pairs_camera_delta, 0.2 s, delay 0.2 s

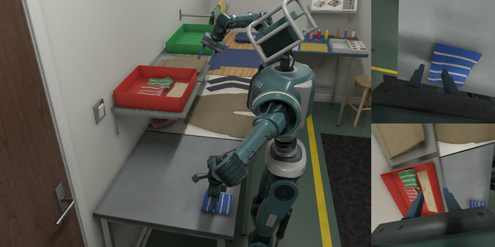R 94 -316 1681, -40 73 55, 88 47 3, 48. L 127 338 1458, 2 87 50, 23 -49 84, 43. Base. Camera 1095, -3 -86 -51

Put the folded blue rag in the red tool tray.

R: position x=+16 y=-6 z=+3 rotation rx=+0.0 ry=+0.1 rz=-0.1 grip=+3 | L: position x=+0 y=+0 z=+0 | base forward=+0 left=+0 turn_left=+0.0
